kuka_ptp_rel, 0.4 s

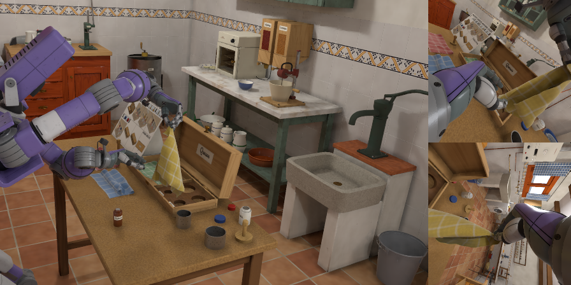R joints 146 2 -118 58 70 -112 41, 601 -163 357, -33 -75 -57, 92 -40 0, 0, tips 16 43 124, 21 53 126, 4 48 125, -13 47 122. L joints 69 -9 -69 105 -39 -112 139, 505 -125 206, 84 -39 -38, -42 -91 2, 30, tips 15 -24 124, 21 -69 125, 4 -70 125, -13 -69 122. Torso joints 412. Base. Camera -39 -1528 877, 48 80 -35, 87 -49 8

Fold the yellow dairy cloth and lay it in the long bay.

R: PTP_REL {A1 -0.11, A2 0.00, A3 -0.03, A4 -0.04, A5 -0.02, A6 0.05, A7 0.02}
L: PTP_REL {A1 2.80, A2 2.38, A3 -4.55, A4 -0.31, A5 1.25, A6 2.33, A7 5.05}
L: GRIP(18.7)
L: SET_thumb({thumb_x 0.1, thumb_y 1.1, thumb_z 0.6})
L: SET_index({index_x 1.0, index_y -0.5, index_z 0.8})
L: SET_middle({middle_x 1.0, middle_y 1.0, middle_z 0.0})
